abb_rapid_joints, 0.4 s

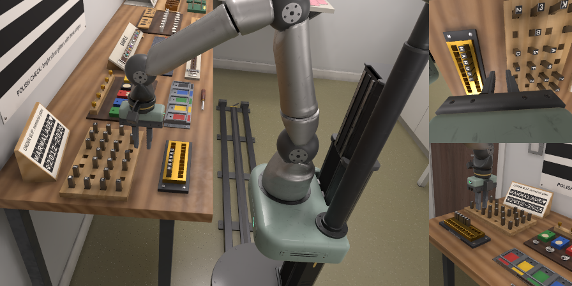R joints 10 12 12 113 -4 55 -85, 474 9 84, 0 -1 -100, 100 0 0, 23. Torso joints 418. Base. Camera 351 772 687, -8 -79 -60, -99 1 11
MoveAbsJ [9.5,12.5,12.3,112.5,-3.8,55.4,-85.0], vmax, fine, tool0;
g_MoveTo 22.9;
Set_torso [418.1];
Set_base [0.0,0.0,0.0];

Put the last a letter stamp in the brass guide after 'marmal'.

MoveAbsJ [6.2,24.8,12.7,94.9,-5.8,60.9,-81.5], vmax, fine, tool0;
Set_base [0.0,-0.2,0.0];
